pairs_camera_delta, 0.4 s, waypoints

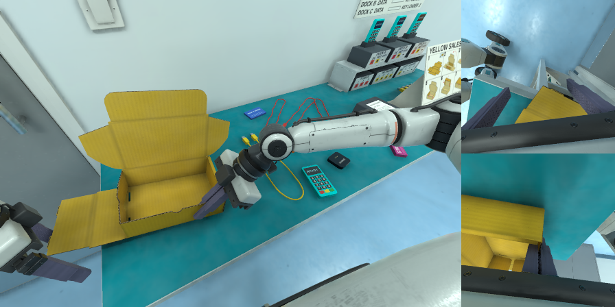R -79 148 473, -64 66 38, 34 70 -63, 3. L -358 220 411, 10 66 74, -83 -36 42, 128. Base. Head -20 46. Camera 485, 0 -69 -72

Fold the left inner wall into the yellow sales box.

R: position x=-3 y=+8 z=+5 rotation rx=+1.0 ry=+2.4 rz=-2.8 grip=-2 | L: position x=+5 y=-1 z=+1 rotation rx=-0.8 ry=-1.0 rz=+1.0 | base forward=+0 left=+0 turn_left=+0.0
